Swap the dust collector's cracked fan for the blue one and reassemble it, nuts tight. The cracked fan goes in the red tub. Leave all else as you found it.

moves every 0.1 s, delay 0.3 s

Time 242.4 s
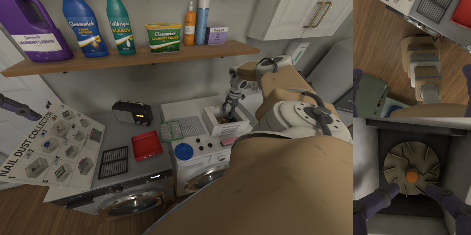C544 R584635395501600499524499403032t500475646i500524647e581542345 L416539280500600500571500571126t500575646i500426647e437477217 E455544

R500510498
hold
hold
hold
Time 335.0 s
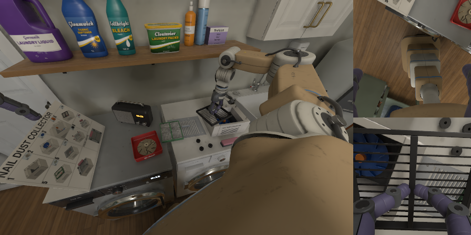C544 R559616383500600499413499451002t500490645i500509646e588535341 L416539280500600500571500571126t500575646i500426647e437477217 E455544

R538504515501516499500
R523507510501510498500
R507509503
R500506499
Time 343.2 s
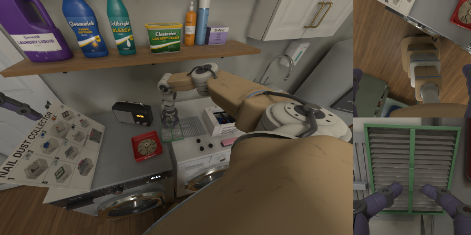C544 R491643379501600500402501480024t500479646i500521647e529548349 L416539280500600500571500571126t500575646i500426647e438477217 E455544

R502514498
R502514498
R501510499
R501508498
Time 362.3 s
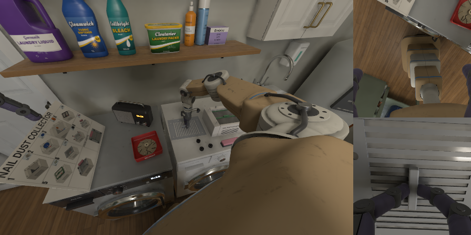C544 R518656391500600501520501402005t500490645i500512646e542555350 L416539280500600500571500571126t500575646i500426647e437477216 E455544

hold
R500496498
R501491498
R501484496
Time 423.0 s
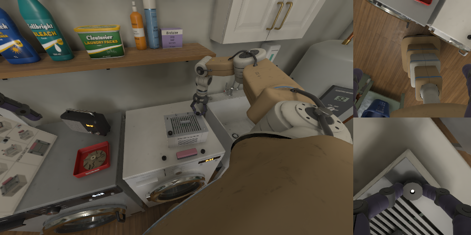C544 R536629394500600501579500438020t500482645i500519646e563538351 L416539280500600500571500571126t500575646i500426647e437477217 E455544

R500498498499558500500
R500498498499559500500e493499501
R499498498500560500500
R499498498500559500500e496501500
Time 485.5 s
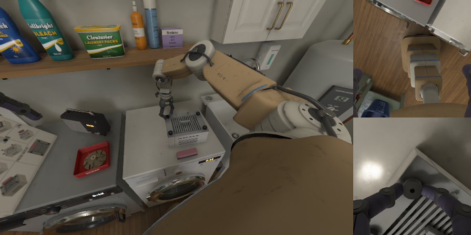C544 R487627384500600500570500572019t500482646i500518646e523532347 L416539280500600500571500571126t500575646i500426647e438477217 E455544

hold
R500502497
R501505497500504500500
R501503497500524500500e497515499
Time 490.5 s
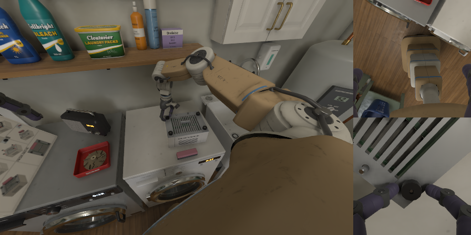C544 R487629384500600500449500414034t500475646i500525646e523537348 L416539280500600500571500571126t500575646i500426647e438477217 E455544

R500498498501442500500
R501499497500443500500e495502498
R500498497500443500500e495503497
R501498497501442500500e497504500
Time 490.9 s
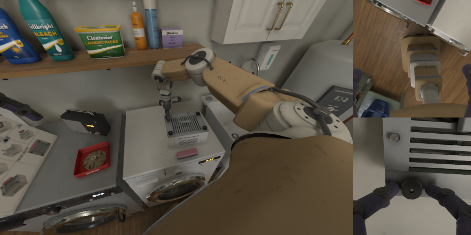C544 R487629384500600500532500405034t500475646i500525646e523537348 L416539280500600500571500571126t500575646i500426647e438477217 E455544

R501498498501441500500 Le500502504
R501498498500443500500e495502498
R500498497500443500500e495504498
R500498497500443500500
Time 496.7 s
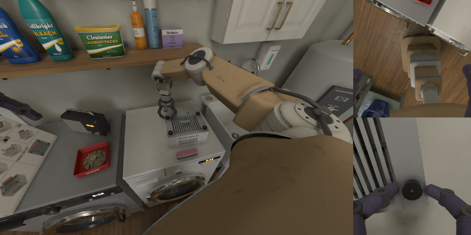C544 R487629384500600500400500492034t500475646i500525646e522537347 L416539280500600500571500571126t500575646i500426647e438477217 E455544

R501498497500443500500e496504498
R501498497501442500500
R501499497501442500500e497502500
R501498498500442500500
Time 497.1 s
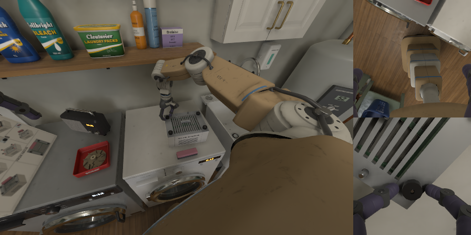C544 R487628384500600500441500419034t500475646i500525646e522537347 L416538280500600500571500571126t500575646i500426647e438477217 E455544

R501498498500442500500e496504499
R500498497500441500500
R501499497500443500500e496504498
R500497498501442500500e496504499
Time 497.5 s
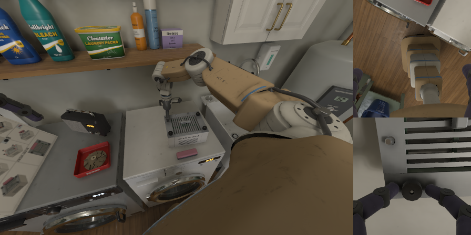C544 R487629384500600500524500403034t500475646i500525646e522537347 L416539280500600500571500571126t500575646i500426647e438477217 E455544

R501498498501442500500
R501498497500442500500e496502498
R501498497500441500500e496506499
R502499498500442500500
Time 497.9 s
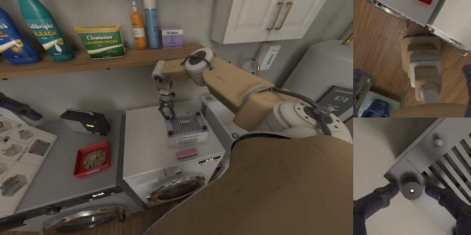C544 R487629384500600500589500454034t500475646i500525646e523537347 L416539280500600500571500571126t500575646i500426647e438477217 E455544

R501498498500446500500e495501497
R500498497500467500500
R501498497501487500500
hold
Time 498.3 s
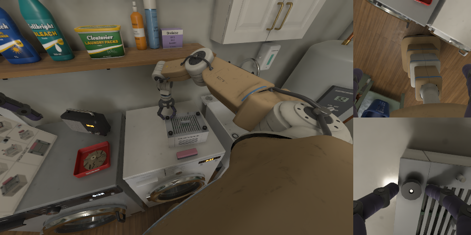C544 R487629384500600500593500538034t500475646i500525646e522537347 L416539280500600500571500571126t500575646i500426647e438477217 E455544

hold
Rt500504500i500495500
R501498498499501500500
Rt500504500
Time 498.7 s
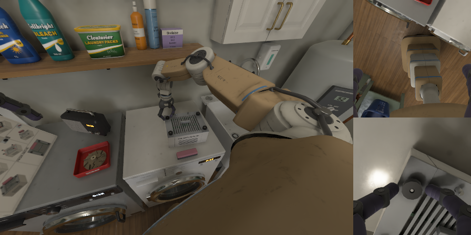C544 R487629384500600500583500556034t500475646i500525646e523537348 L416539280500600500571500571126t500575646i500426647e438477217 E455544

Rt500504500i500495500
Rt500504500i500495500
R501498497500504500500t500500501i500499500
R501498497500524500500t500504498i500493497
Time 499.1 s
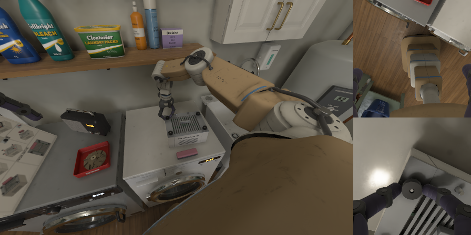C544 R487629384500600499583500555025t500479646i500521646e522537347 L416539280500600500571500571126t500575646i500426647e438477217 E455544

R501499498500545500500t500510496i500486494
R500498498500556500500t500514494i500480492
R500498497500558499500i500482493
R501498497500557499500t500512496
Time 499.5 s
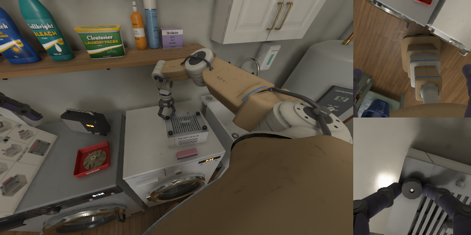C544 R487629384500600499594500534023t500479646i500519646e522538348 L416539280500600500571500571126t500575646i500426647e438477217 E455544

R501498497500557500500e496505499
R501498497500557500500e497501499
R501497497500559499500
R501498497500558499500e494501497
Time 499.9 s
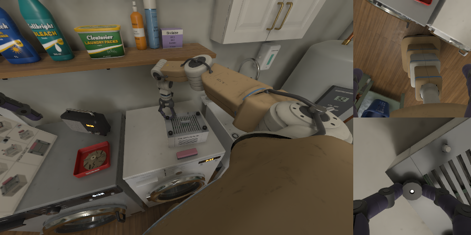C544 R487629385500600499587500451020t500482645i500518646e521541347 L416539280500600500571500571126t500575646i500426647e438477217 E455544

R501498497500559500500
R501497497500558500500e497500499
R501498497500558500500
R501498497500558499500e494500497
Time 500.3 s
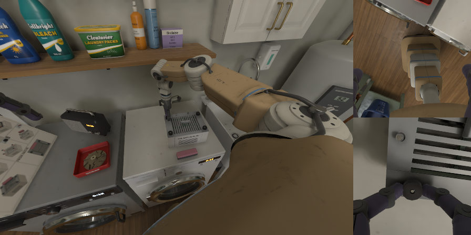C544 R487629385500600500520500402020t500482645i500518646e521541347 L416539280500600500571500571126t500575646i500426647e438477217 E455544

R501498497500558500500
R501497497500558500500e498500499
R501498497500558500500
R501498497500558500500e495501499
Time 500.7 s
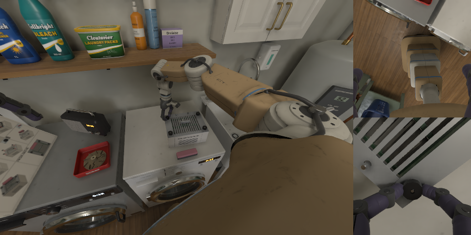C544 R487629385500600500438500422020t500482645i500518646e521542347 L416539280500600500571500571126t500575646i500426647e438477217 E455544

R501497497500558500500e497500499
R501498497500558500500e496500499
R501498497500557500500e496501499
R501498498500559500500e495501498
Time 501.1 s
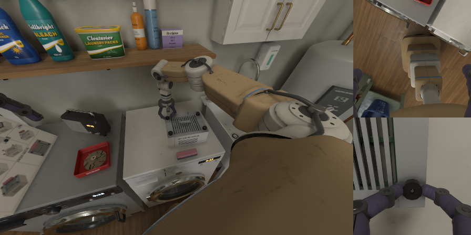C544 R487630384500600500400500497020t500482645i500518646e522542347 L416539280500600500571500571126t500575646i500426647e438477217 E455544

R501497498500559500500e495501499
R501497497500559500500
R501498497500555500500e496503498
R502498497500533500500
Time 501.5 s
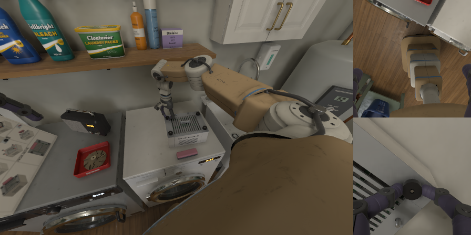C544 R487629384500600500432500574020t500481646i500518646e522542347 L416539280500600500571500571126t500575646i500426647e438477217 E455544

R501497497500512500500
R501498497500502500500
hold
Rt500509496i500487495
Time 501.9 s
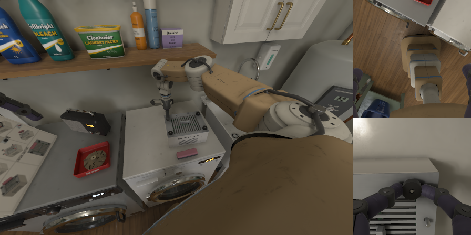C544 R487629384500600500488500599020t500481646i500518646e522542347 L416539280500600500571500571126t500575646i500426647e438477217 E455544

Rt500503499i500495499
R501497497500499500500t500499500i500501500
R501497497500498500500t500497500i500503500
R501498497500495500500t500495500i500505500
R501498497501476500500
R501498497501456500500
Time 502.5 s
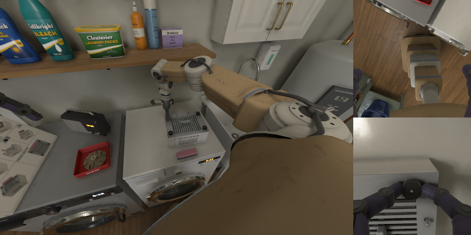C544 R487629384500600499488501599022t500480646i500519646e521542347 L416539280500600500571500571126t500575646i500426647e438477217 E455544

R502498497500445500500i500502500
R501498496500442500500i500502500e498491500
R501498497500443500500t500499500e497493498
R501498497500442500500
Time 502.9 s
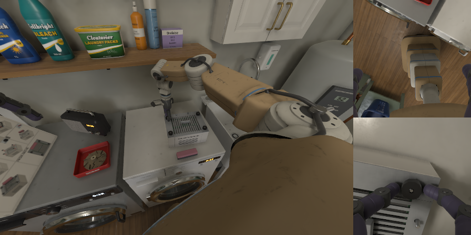C544 R487629385500600500456500590031t500475646i500523646e522541347 L416539280500600500571500571126t500575646i500426647e438477217 E455544

R501498497500441501500e498501500
R501498497500441501500
R501499498500441500500e495504497
R500498498500442500500
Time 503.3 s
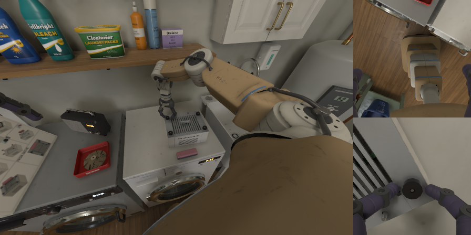C544 R487629384500600500403500524033t500475646i500525646e522537347 L416539280500600500571500571126t500575646i500426647e438477217 E455544

R501498497500442500500e495502498
R501497497501442500500e497504499
R501499497501443500500
R501499498500441500500e495503497
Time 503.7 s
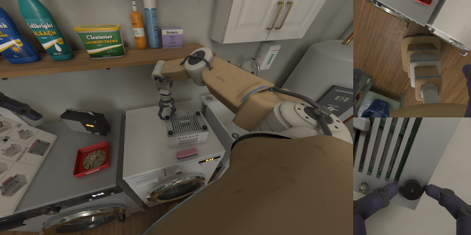C544 R487628384500600499420500440034t500474646i500525646e522536347 L416539280500600500571500571126t500575646i500426647e438477217 E455544

R500498498500442500500e495503497
R501498497500441500500e497503499 Le499500503
R501497497500442501500e498502498
R501498498500442501500e496503499
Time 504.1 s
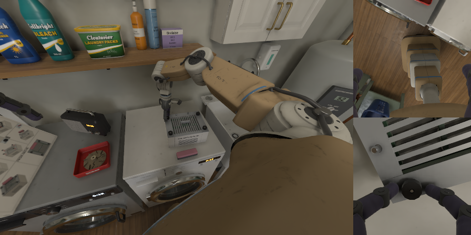C544 R487628384500600500493500400034t500474646i500525646e522537347 L416539280500600500571500571126t500575646i500426647e438477217 E455544

R501499498501442500500e496503499
R500498498501441500500e495503498
R500498497500441500500
R501498497500442500500e496502498
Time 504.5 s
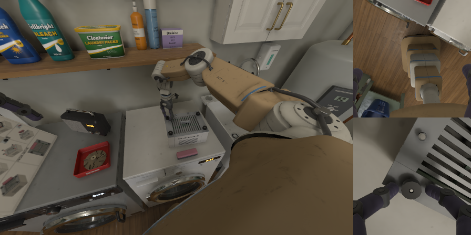C544 R487629384500600499572499431034t500474646i500525646e522537347 L416539280500600500571500571126t500575646i500426647e438477217 E455544

R501498497500442501500
R502498497500445501500e499502500
R501498498500466500500
R501499498500488500500
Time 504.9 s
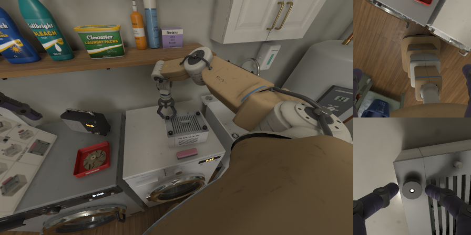C544 R487628384500600500599500511034t500474646i500525646e522537347 L416539280500600500571500571126t500575646i500426647e438477217 E455544

hold
hold
R501497498501500500500t500505500i500496500
hold
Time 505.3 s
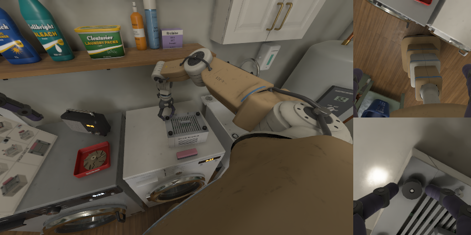C544 R487629384500600499580500560034t500474646i500525646e522537347 L416539280500600500571500571126t500575646i500426647e438477217 E455544

Ri500496500
Rt500505500i500496500
Rt500505500i500496500
R501498497501504500500t500499500i500496500
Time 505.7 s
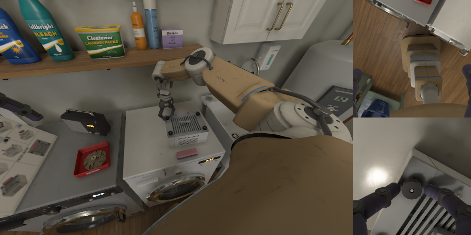C544 R487629385500600500580500560028t500478646i500523646e522537347 L416539280500600500571500571126t500575646i500426647e438477217 E455544

R501498497501525500500t500501500i500499500
R501498498500546500500t500515494i500480492
R501499497500556500500t500529486i500463479
R501499497500558500500t500537478i500453466
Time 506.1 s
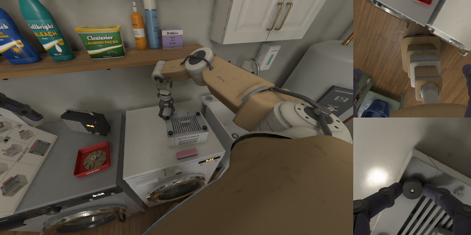C544 R487629384500600500582500558023t500480646i500520647e523537348 L416539280500600500571500571126t500575646i500426647e438477217 E455544

R501498497500557500500t500535479i500454467
R501497497500558500500i500454468e494505497
R501497497500559500500
R501497497500558500500e496501498
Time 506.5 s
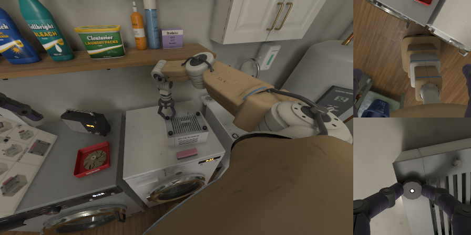C544 R487629384500600501599500485019t500482645i500518646e523540347 L416539280500600500571500571126t500575646i500426647e438477217 E455544

R501497497500558501500 Le499503504
R501497497500558501500e498500499
R501497497500559500500
R501497497500558500500e494502499
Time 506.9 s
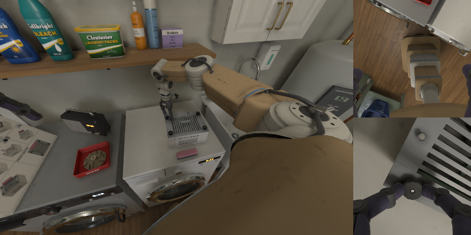C544 R487628384500600500553500415018t500483645i500518645e522541347 L416538280500600500571500571126t500575646i500426647e438477217 E455544

R501497497500559500500e496499498
R501497497500559500500
R500497497500558500500e495501497
R500497497500559500500
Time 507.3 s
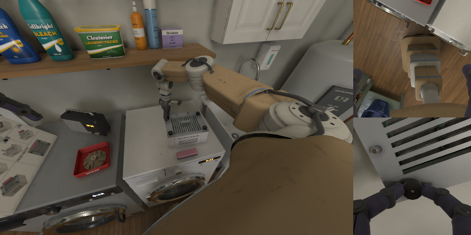C544 R487629384500600500470500405018t500483645i500518645e522542347 L416539280500600500571500571126t500575646i500426647e438477217 E455544

R501497497500558500500e496499498
R501497497500558501500
R501497497500558500500e497500498
R501497498500558500500
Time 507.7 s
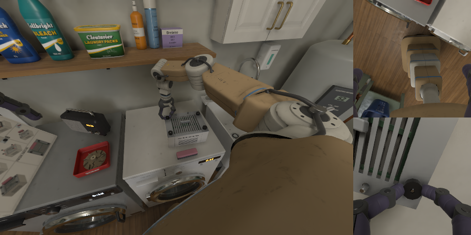C544 R487628384500600500408500462018t500483645i500518645e522541347 L416538280500600500571500571126t500575646i500426647e438477217 E455544

R500497498500557500500e495500497
R501497498500558501500
R501497498501559500500e496499499
R501497498500555500500
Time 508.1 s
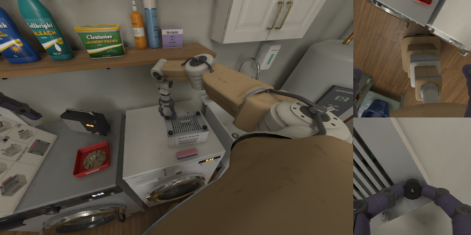C544 R487628384500600500411500546018t500483645i500517645e522541347 L416538280500600500571500571126t500575646i500426647e438477217 E455544

R501497498500535500500
hold
hold
R501497498501500500500
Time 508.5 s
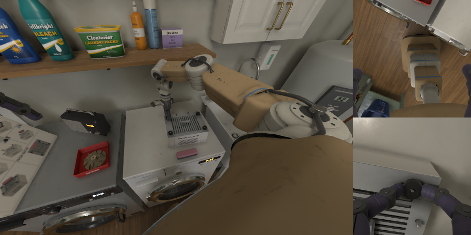C544 R487629384500600500474500597018t500483645i500517645e522542347 L416539280500600500571500571126t500575646i500426647e438477217 E455544

hold
hold
R501497498500518500500
R501497498500532500500
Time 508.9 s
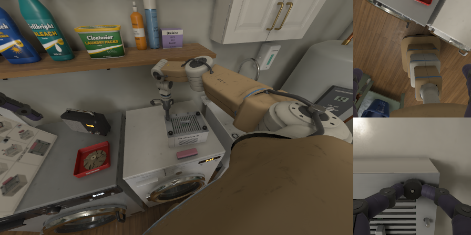C544 R487629384500600500486500599018t500483645i500518645e522542347 L416539280500600500571500571126t500575646i500426647e438477217 E455544

R501497498500524500500
hold
hold
R502497498501509500500
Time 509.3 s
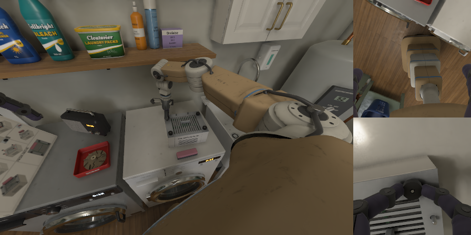C544 R486629384500600500510500600018t500483645i500518645e521543347 L416539280500600500571500571126t500575646i500426647e438477217 E455544

R502497498501517500500
R502497498500513500500
hold
hold
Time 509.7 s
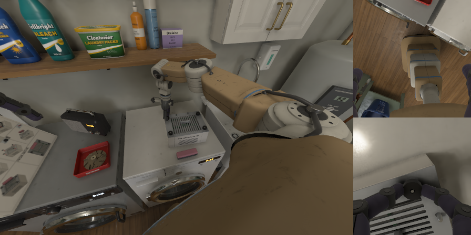C544 R486629384500600500521500598018t500483645i500518645e521544347 L416539280500600500571500571126t500575646i500426647e438477217 E455544

Rt500527487i500462479
Rt500510497i500486495
Rt500499500i500501500
Rt500497500i500503500
R501497497t500496499i500505500
Rt500487499i500514500
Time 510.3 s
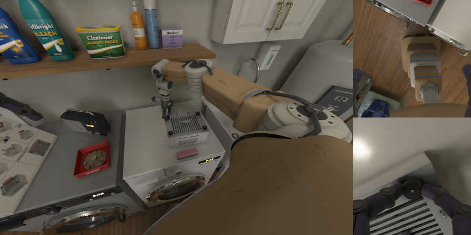C544 R487629384500600500532500595019t500482646i500518646e521544347 L416539280500600500571500571126t500575646i500426647e438477217 E455544

Rt500485500
Rt500490500
Ri500504500
Rt500501500
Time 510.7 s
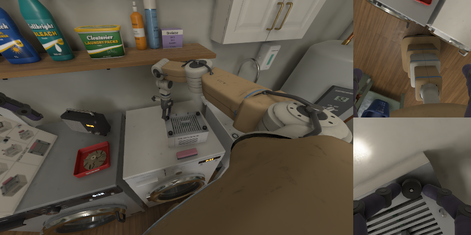C544 R486629385500600500532500595031t500476645i500523646e521544347 L416539280500600500571500571126t500575646i500426647e438477217 E455544

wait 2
R501496497
R501486497
R502475495500496500500
R506474489501481500500e520477509
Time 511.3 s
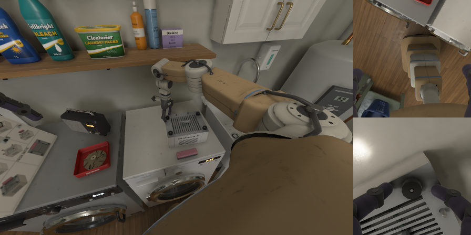C544 R486628385500600500532500595050t500466645i500533646e521544347 L416539280500600500571500571126t500575646i500426647e438477217 E455544

R510479483501465500500e529471510
R514485476499455500500e527474506
R515488474499451499500e522481503
R515490473499448499500e522485502
